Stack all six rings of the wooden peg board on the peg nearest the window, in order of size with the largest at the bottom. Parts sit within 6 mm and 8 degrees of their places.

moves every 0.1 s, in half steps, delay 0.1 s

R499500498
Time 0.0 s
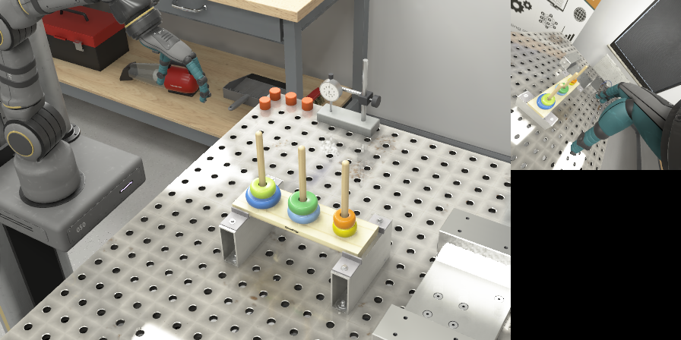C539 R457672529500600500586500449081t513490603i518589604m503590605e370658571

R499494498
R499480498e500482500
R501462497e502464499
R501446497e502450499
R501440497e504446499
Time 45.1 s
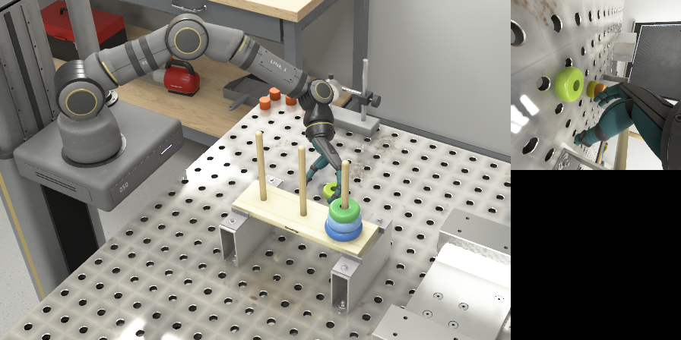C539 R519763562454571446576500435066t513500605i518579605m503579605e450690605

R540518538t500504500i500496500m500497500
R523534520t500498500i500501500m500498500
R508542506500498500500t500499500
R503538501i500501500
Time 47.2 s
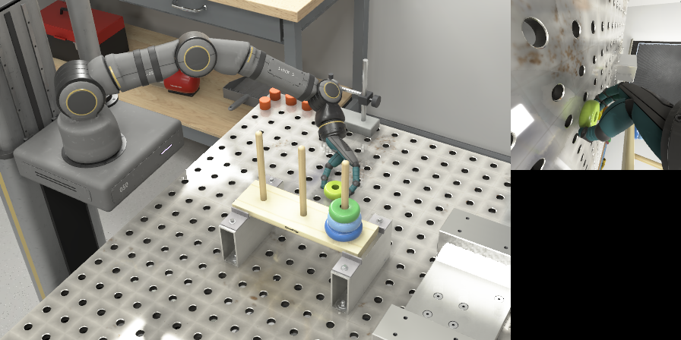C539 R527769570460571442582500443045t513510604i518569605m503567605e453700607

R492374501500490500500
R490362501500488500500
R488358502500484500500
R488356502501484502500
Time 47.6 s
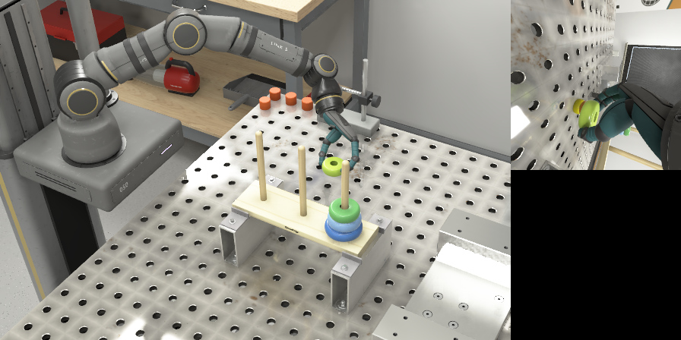C539 R527750571463571440585499447045t513509604i518568605m503566605e448685607

R488356502501484502500
R487358500500484500500
R487358500500484500500
R489358497500484500500
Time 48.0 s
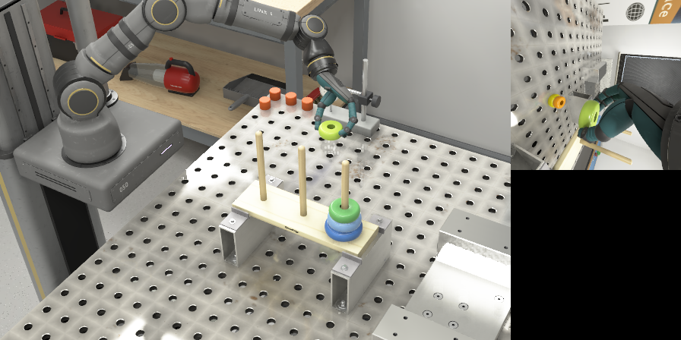C539 R525725571469571437590500455045t513509604i518568605m503566605e439670606

R490362482500484500500
R492370463500484500500
R496392430500484500500
R501420401500484500500
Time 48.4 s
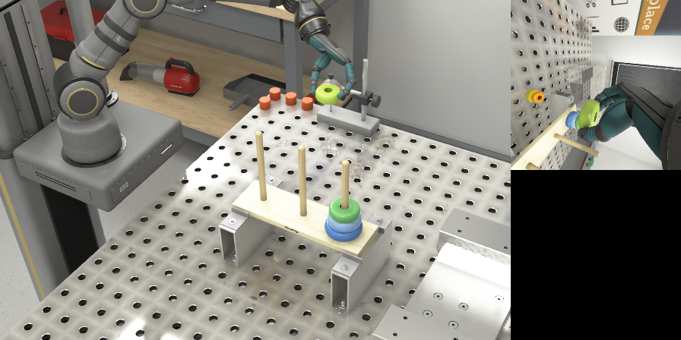C539 R523702569475571434593500464045t513509604i518568605m503566605e432661602

R506452376498486501500
R508476363500488500500t501515499i499489499m501497500
R511490358
R512498355
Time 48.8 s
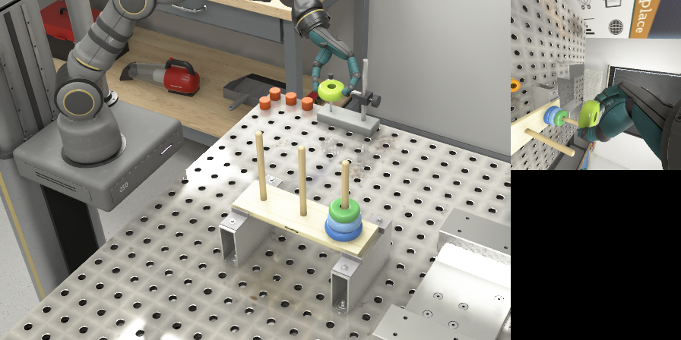C539 R525691550481571432596500473045t513509604i518568605m503566605e430658594

R512500355
R511502358
R509508373
R508516394
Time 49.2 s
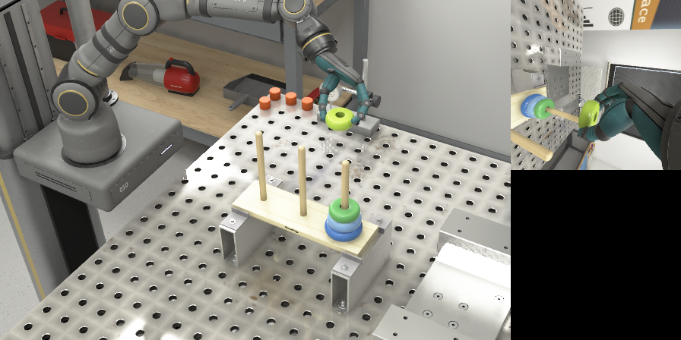C539 R527691526481571432597500474045t513510605i518568606m504567605e435663584

R506526429
R503532459
R501526483
hold
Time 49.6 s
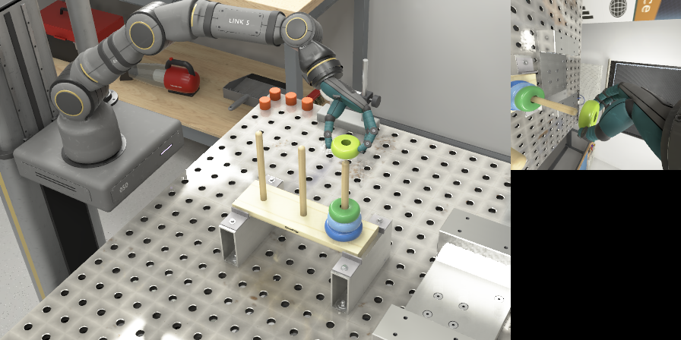C539 R528695512482571432597500474045t513510605i518568606m504567605e439668577

hold
hold
R497508499
R497518497
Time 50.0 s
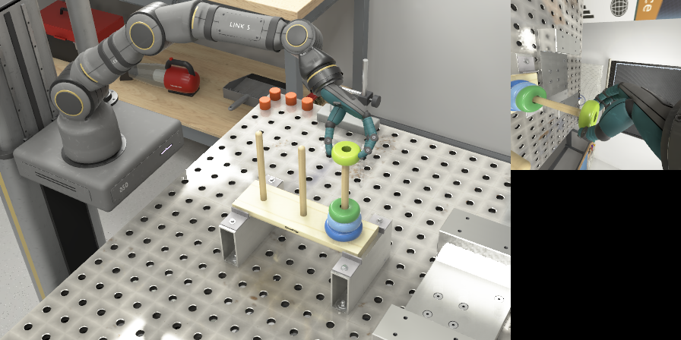C539 R528697511482571432597500474045t513510605i518568606m504567605e439668577

R497534497
R497548499
R499572498t502515498m500496499
R499592498
